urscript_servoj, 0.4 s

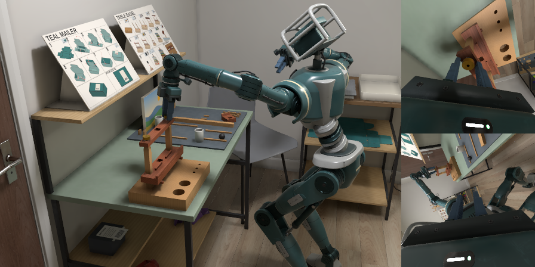R joints 86 82 -56 129 -34 65 49, 300 -156 279, 1 87 -50, 1 -50 -87, 24. L joints 4 116 3 76 -74 96 53, 359 618 255, 8 15 -99, -91 41 -1, 35. Torso joints 277. Base. Camera -709 1743 835, 58 -72 -39, -79 -62 -3
servoj([1.4985, 1.4397, -0.9835, 2.2481, -0.5882, 1.1338, 0.8583]) # right
rq_move(200) # right
servoj([0.0628, 2.0198, 0.0469, 1.3193, -1.2897, 1.6696, 0.9189]) # left
rq_move(174) # left
set_torso([0.277])
set_base([0.000, 0.000, 0.0000])

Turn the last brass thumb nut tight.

servoj([1.4985, 1.4401, -0.9834, 2.2480, -0.5872, 1.1344, 0.8578]) # right
servoj([-0.1206, 2.0489, 0.1397, 1.1207, -1.1331, 1.7599, 0.8100]) # left
